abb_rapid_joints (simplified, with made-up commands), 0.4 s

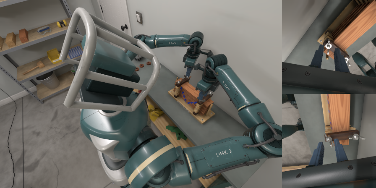R joints 100 26 -85 94 -80 98 -27, 455 -74 193, 0 0 -100, 99 12 0, 27. L joints 101 22 -89 75 -81 98 -6, 528 94 195, -1 0 -100, -87 -49 1, 27. Torso joints 408. Base. Camera 6 -294 750, 27 59 -76, 84 -53 -11
T_ROB_R: MoveAbsJ [99.7,25.7,-85.1,94.3,-80.4,98.3,-27.4], v10, fine, tool0;
T_ROB_R: g_MoveTo 26.7;
T_ROB_L: MoveAbsJ [101.1,21.5,-89.0,75.3,-81.0,97.7,-6.5], v10, fine, tool0;
T_ROB_L: g_MoveTo 26.7;
Set_torso [408.4];
Set_base [0.0,0.0,0.0];

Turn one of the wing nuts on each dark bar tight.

T_ROB_R: MoveAbsJ [98.3,26.3,-87.9,95.8,-82.0,94.9,-19.2], v80, fine, tool0;
T_ROB_L: MoveAbsJ [101.0,21.6,-89.0,75.4,-81.0,97.7,-6.4], v10, fine, tool0;
Set_base [0.0,-0.1,0.0];
